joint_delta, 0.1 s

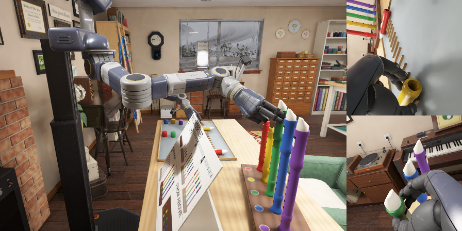R joints 64 79 -82 69 15 -74 148, 610 -620 306, 77 -35 -53, -42 -91 -1, 21, tips 16 27 124, 24 63 125, 7 63 125, -10 43 56, -22 42 51. L joints 25 55 -77 45 110 -48 -124, 631 62 27, 54 -21 -82, 26 96 -7, 29, tips 15 -25 125, 24 -70 126, 7 -69 125, -10 -40 66, -21 -39 60. Torso joints 676. Base. Camera 128 -1125 496, 26 92 -29, 96 -27 -1

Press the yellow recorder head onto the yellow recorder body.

R497489495492489508508485t503530489i497484494m499487494r500499500l500500500 L495500503491502499495493t500495500i500500500m500505500r500500500l500500500 B500500500
